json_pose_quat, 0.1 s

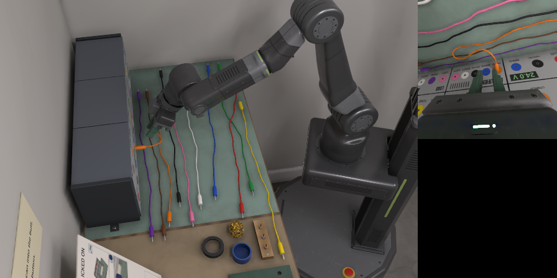R 641 226 94, 49 12 -86, -24 97 0, 21. Base. Camera 263 1071 1130, 15 -63 -77, -97 -22 -1
{"arm": {"position": [0.641, 0.226, 0.094], "rotation": [0.258, -0.117, 0.958, 0.033], "gripper": 0.021}, "base": [0.000, 0.000, 0.000]}

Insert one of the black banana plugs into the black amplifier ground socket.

{"arm": {"position": [0.646, 0.176, 0.100], "rotation": [0.259, -0.003, 0.966, 0.002]}}
